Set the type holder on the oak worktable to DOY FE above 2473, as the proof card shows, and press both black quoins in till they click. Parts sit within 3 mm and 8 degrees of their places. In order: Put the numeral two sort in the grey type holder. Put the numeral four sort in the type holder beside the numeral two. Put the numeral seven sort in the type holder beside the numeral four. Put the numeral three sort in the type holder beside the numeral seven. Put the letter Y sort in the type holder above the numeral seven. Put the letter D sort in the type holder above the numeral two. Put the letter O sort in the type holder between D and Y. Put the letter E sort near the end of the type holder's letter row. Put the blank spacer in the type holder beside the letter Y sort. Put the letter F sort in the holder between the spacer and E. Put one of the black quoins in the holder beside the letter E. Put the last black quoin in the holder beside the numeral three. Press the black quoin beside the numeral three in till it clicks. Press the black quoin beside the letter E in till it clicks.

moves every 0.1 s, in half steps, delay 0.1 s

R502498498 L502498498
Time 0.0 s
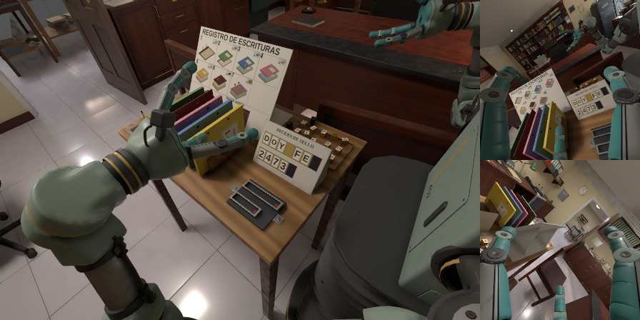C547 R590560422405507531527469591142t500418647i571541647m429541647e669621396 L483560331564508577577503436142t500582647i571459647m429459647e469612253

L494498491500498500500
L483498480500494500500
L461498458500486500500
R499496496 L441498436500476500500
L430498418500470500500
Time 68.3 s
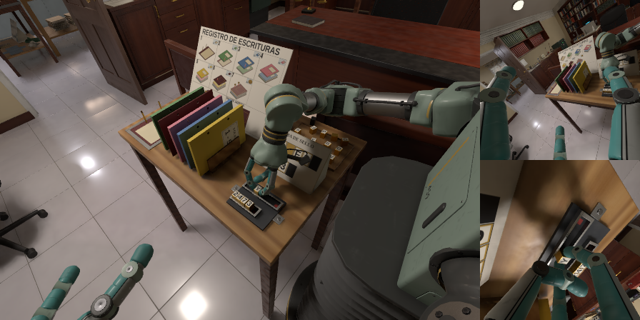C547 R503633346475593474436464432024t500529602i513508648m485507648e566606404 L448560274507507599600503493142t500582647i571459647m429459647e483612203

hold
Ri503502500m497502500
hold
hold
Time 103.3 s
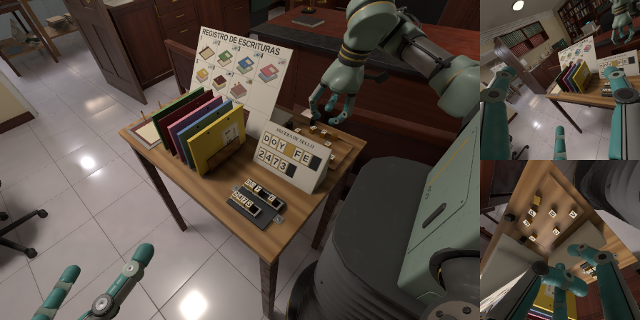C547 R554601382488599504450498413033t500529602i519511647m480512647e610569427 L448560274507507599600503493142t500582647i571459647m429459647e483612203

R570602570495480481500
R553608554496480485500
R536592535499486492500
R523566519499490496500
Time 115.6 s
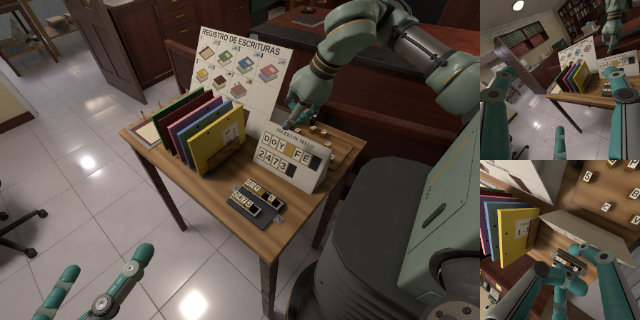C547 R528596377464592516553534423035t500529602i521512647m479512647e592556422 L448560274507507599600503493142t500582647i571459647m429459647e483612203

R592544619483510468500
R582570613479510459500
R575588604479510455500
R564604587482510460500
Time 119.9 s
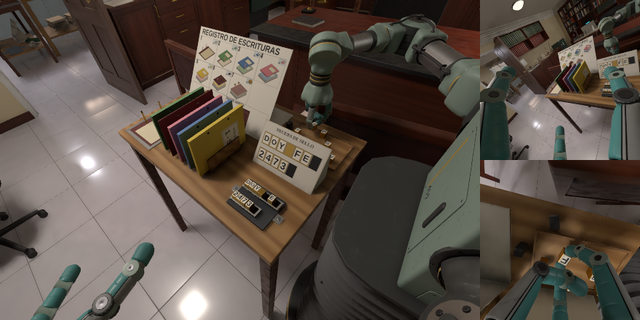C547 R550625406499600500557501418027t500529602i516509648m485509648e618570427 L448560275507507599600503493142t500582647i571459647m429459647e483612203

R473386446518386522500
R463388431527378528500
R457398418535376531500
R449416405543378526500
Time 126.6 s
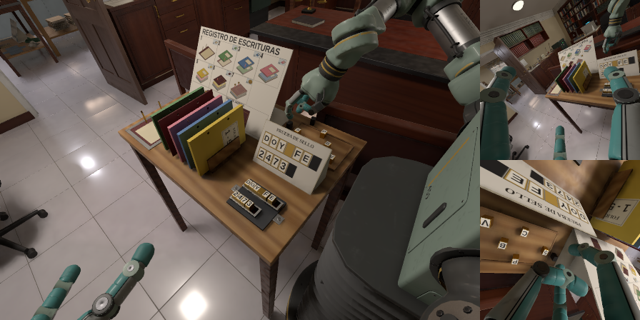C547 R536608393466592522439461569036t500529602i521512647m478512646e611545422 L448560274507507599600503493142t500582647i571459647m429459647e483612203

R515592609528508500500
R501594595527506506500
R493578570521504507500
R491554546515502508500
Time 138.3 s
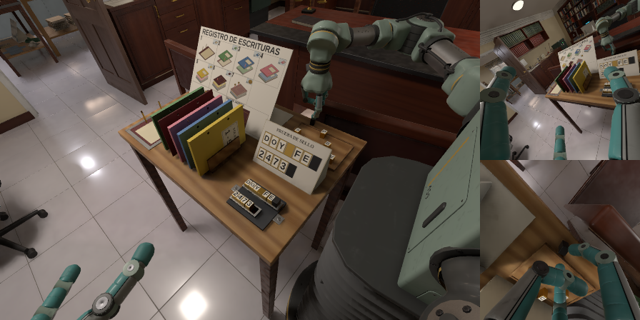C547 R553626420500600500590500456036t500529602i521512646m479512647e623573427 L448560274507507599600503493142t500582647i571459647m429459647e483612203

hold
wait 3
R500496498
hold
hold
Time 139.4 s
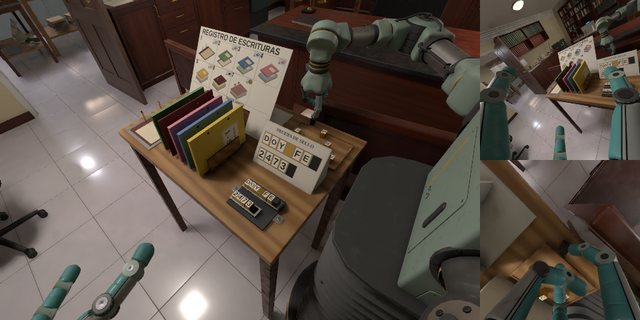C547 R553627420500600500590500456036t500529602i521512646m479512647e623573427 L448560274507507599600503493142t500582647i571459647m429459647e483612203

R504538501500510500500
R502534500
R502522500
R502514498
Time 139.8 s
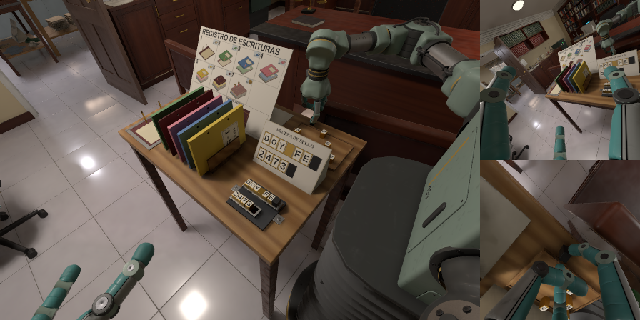C547 R553633420500600500588500452036t500529602i521512646m479512647e623577427 L448560274507507599600503493142t500582647i571459647m429459647e483612203

hold
hold
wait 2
Ri497499500m503498500
hold
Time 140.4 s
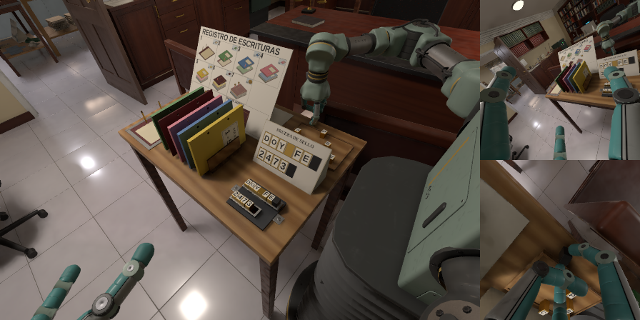C547 R553634420500600500588500452036t500529602i521512646m479512647e623577427 L448560274507507599600503493142t500582647i571459647m429459647e483612203

Ri497499501m503498501
Ri497498501m504498500
Ri497498501m504498500
Ri496498500m505498499
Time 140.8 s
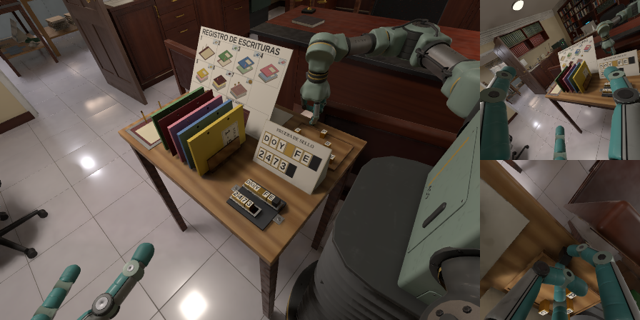C547 R553634420500600500588500452030t500529602i518510647m483510648e623577427 L448560274507507599600503493142t500582647i571459647m429459647e483612203

Ri495497499m505497498
Ri494497498m506497498
Ri493497497m507497497
Ri492498497m508499497
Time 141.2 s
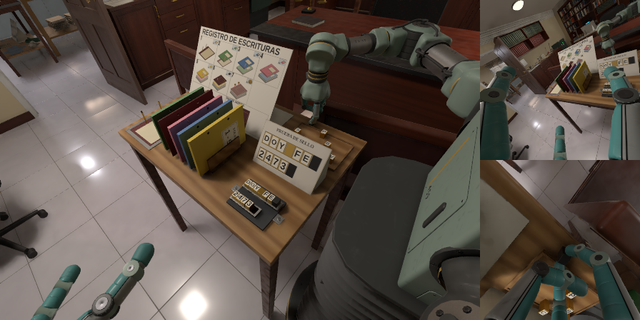C547 R553634420500600500588500452027t500529602i517508648m484507647e623577427 L448560274507507599600503493142t500582647i571459647m429459647e483612203

Ri491500497m509500497
Ri490501497m510501497
hold
R502496500
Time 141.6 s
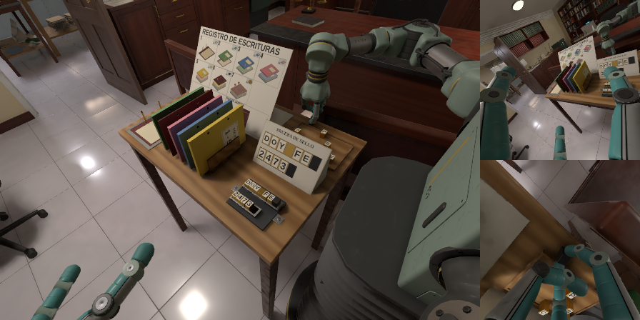C547 R553634420500600500588500452027t500529602i516509648m485508647e623577427 L448560274507507599600503493142t500582647i571459647m429459647e483612203

R504480499
R502458498
R496430488501502504500
R486412474501504508500
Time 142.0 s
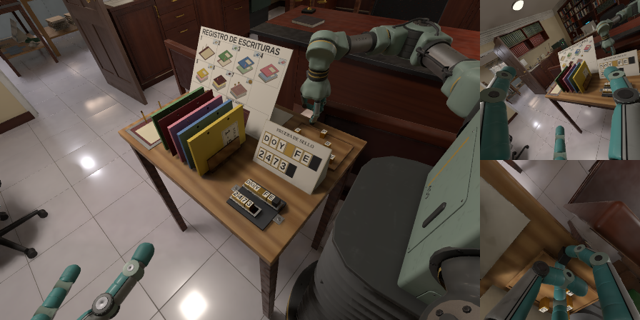C547 R553630420500600500588500452027t500529602i516510648m485509648e623574427 L448560275507507599600503493142t500582647i571459647m429459647e483612203

R472396452504506515500
R461388433508508523500
R452390414511508531500
R446400401514508536500
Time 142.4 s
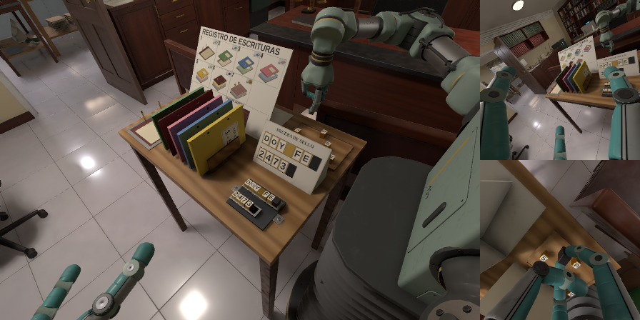C547 R548612412490599503585510449027t500529602i516510648m485509648e619568427 L448560274507507599600503493142t500582647i571459647m429459647e483612203

R440418392514508538500
R433432385514510536500
R428452380511510531500
R424466374506508523500
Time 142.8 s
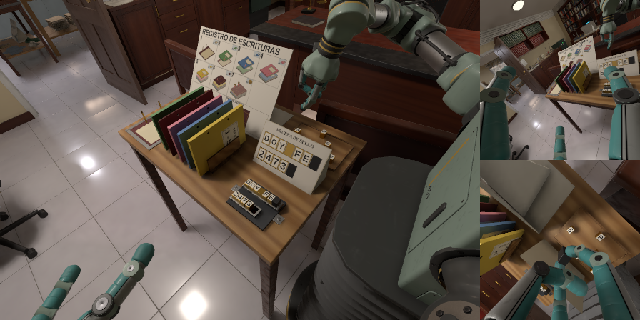C547 R536598393469594513578533447027t500529602i516510648m485509648e604563426 L448560274507507599600503493142t500582647i571459647m429459647e483612203

R421482373500508512500
R421494371496508503500
R421510373491508491500
R422522375485506484500
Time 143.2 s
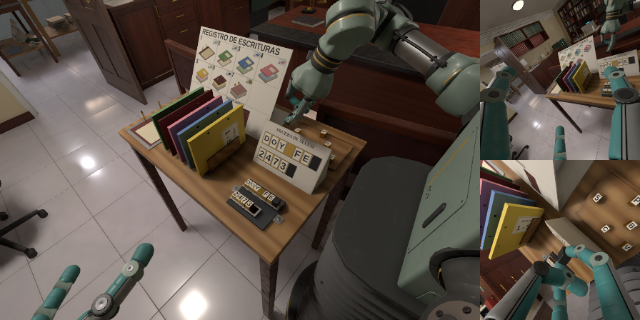C547 R522596371464592516573538443027t500529602i516510648m485509648e577558416 L448560274507507599600503493142t500582647i571459647m429459647e483612203

R424538380480506477500
R427552384478506473500
R430568392475506471500e392570418
R434580399476506473500
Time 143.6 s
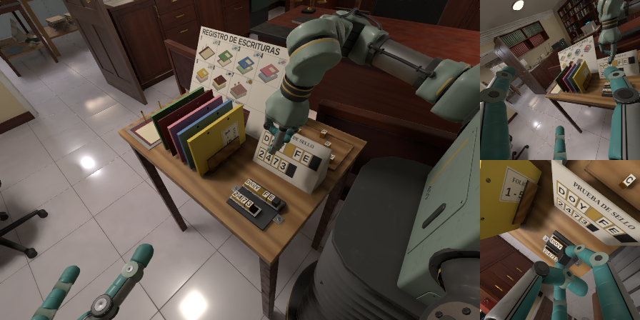C547 R508603350478597506575521437027t500529602i516510648m485509648e555564402 L448560274507507599600503493142t500582647i571459647m429459647e483612203

R444592412478506479500
R454596426486508486500
R470582448491506493500
R483558468
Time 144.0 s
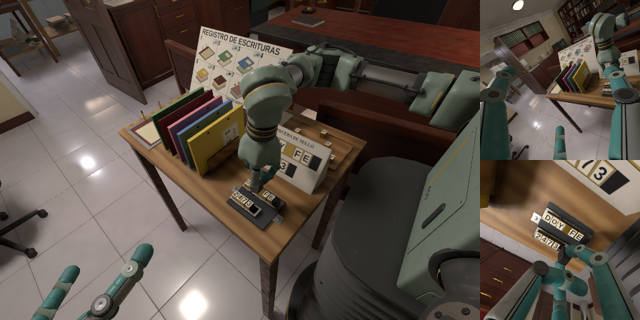C547 R498619334491600496573503432027t500529602i516510648m485509648e544578390 L448560274507507599600503493142t500582647i571459647m429459647e483612203

R494530485
hold
hold
hold
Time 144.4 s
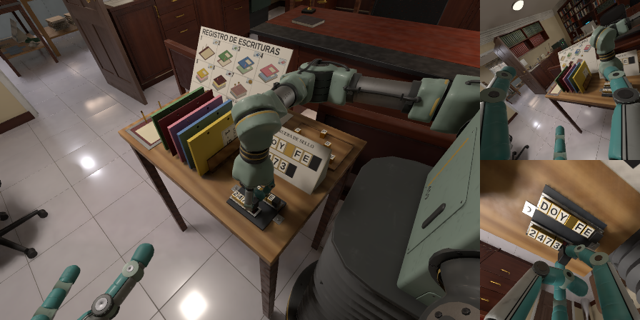C547 R497625331492599494573502431027t500529602i516510648m485509648e544581389 L448560274507507599600503493142t500582647i571459647m429459647e483612203

hold
hold
R504496501
R505496503
hold
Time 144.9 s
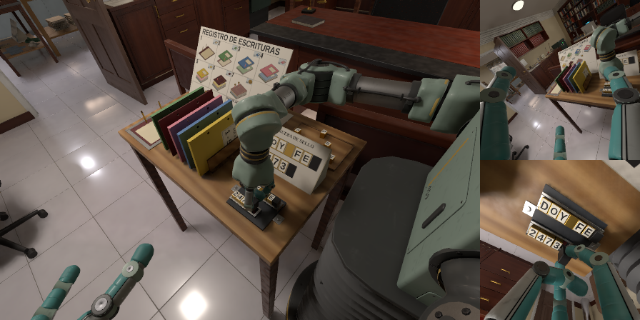C547 R497625331491599494573502431027t500529602i516510648m485509648e544581389 L448560274507507599600503493142t500582647i571459647m429459647e483612203

hold
hold
R504504499498502500500
R504512499
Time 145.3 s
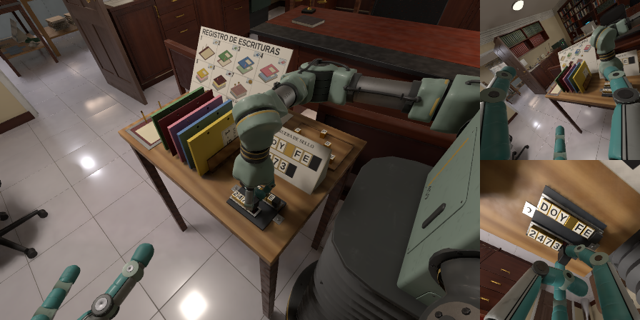C547 R497625332491599494573502431027t500529602i516510648m485509648e544581389 L448560274507507599600503493142t500582647i571459647m429459647e483612203

R506518501494502501500
R505518503494502503500
R503512506
R499506506496500503500
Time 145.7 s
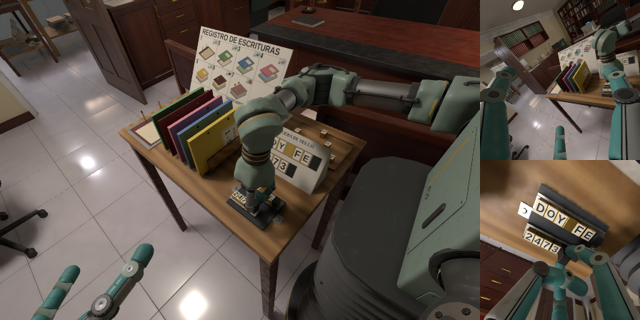C547 R497628332491599491572501430027t500529602i516510648m485509648e545585391 L448560274507507599600503493142t500582647i571459647m429459647e483612203

R499502504498500502500
hold
R504502501
R506502501502500500500
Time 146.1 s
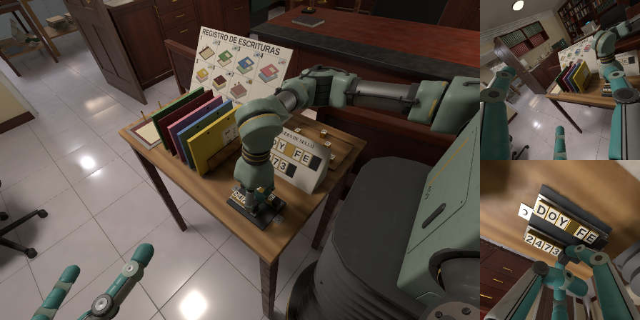C547 R497629332490599491572501430027t500529602i516510648m485509648e546586391 L448560274507507599600503493142t500582647i571459647m429459647e483612203

R504504499505500495500
R499504496511500490500
R497508494516500483500
R497508492520500483500
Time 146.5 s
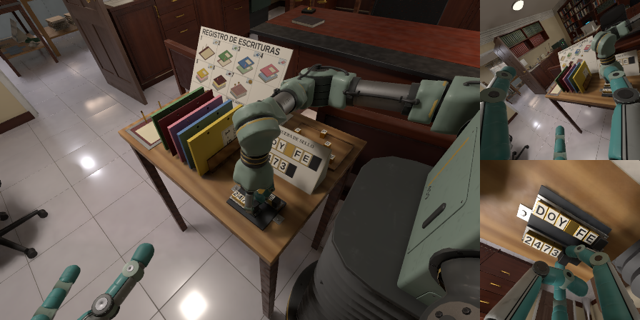C547 R496630332495600496572501430027t500529602i516510648m485509648e543584388 L448560274507507599600503493142t500582647i571459647m429459647e483612203

R499504496514500488500
hold
Ri492499497
Rm508499497
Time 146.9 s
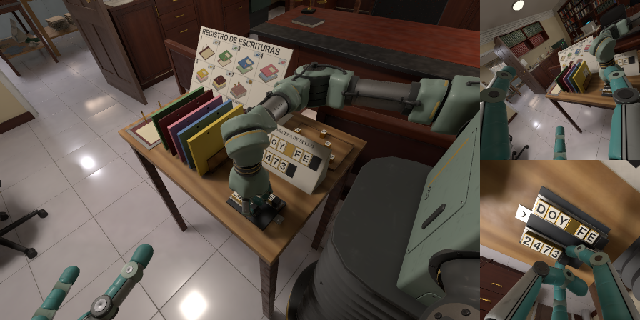C547 R496631331500600502572501430027t500529602i516510648m484509648e541580385 L448560274507507599600503493142t500582647i571459647m429459647e483612203

hold
R502498500i504502500m497502500
Ri503502499
hold
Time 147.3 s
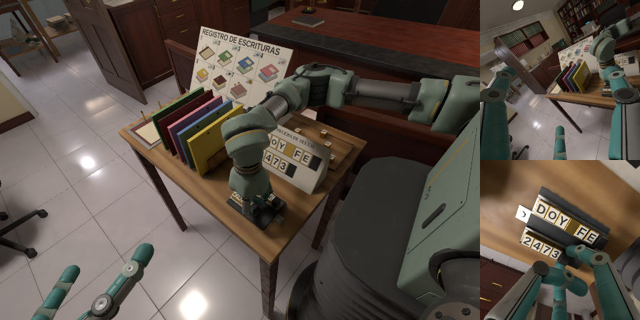C547 R496631331500600502572501430031t500529602i518511648m482510648e540581384 L448560274507507599600503493142t500582647i571459647m429459647e483612203

Ri503502500m497502499
Ri502501500m497502499
hold
Ri501500500
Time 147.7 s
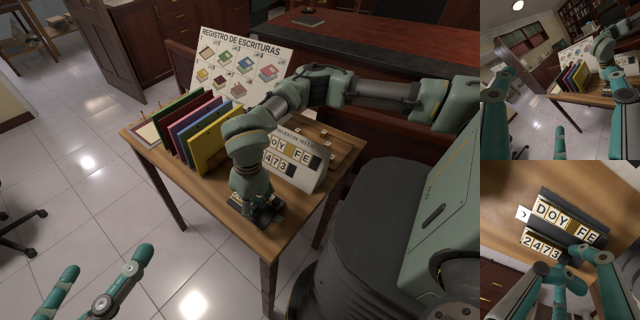C547 R496631331500600502572501430035t500529602i520512647m479512647e540581384 L448560274507507599600503493142t500582647i571459647m429459647e483612203

hold
hold
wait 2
R504482499
R504466499500498502500
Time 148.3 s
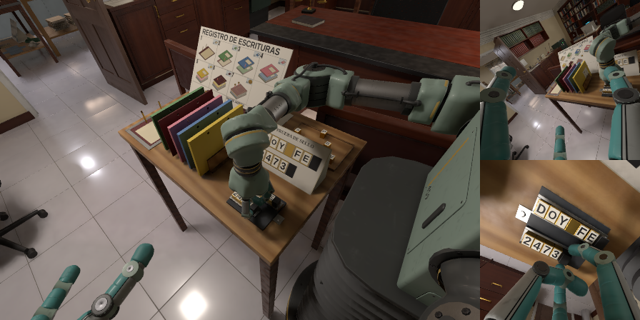C547 R496631331500600502572501430035t500529602i521512647m479512647e540580384 L448560274507507599600503493142t500582647i571459647m429459647e483612203

R508454499500488514500
R512454496500476528500
R519462495502458552500e534506549
R523472494505448570500e546524560
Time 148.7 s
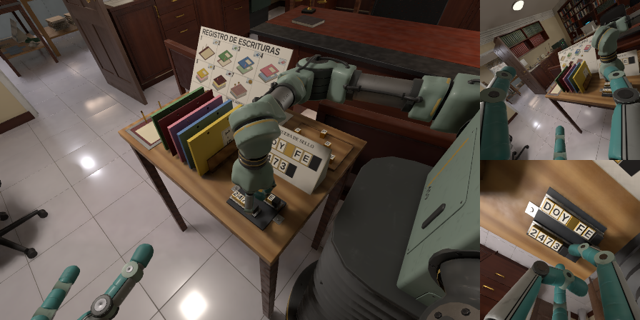C547 R497623331485599502579513440035t500529602i521512647m479512647e543577388 L448560274507507599600503493142t500582647i571459647m429459647e483612203

R523484494506450566500e543526552
R517490495508464549500e533510539
R512498496504480526500e517502520
R506498497502492512500
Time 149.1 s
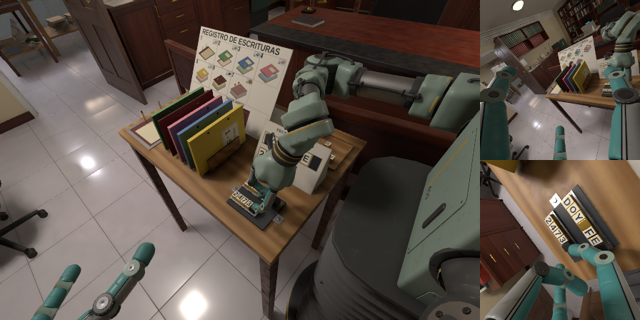C547 R499621330454589498582542461035t500529602i521512647m479512647e549579396 L448560274507507599600503493142t500582647i571459647m429459647e483612203

hold
hold
hold
hold
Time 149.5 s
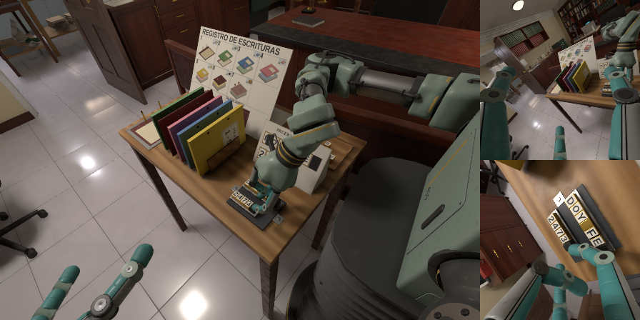C547 R499621330453588498582543462035t500529602i521512647m479512647e549579397 L448560274507507599600503493142t500582647i571459647m429459647e483612203

Rt500503504i499500502m501499502
Rt500506514i501503506m500499506
Rt500505523i494500507m505497508
Rt500501522i492499505m503498507
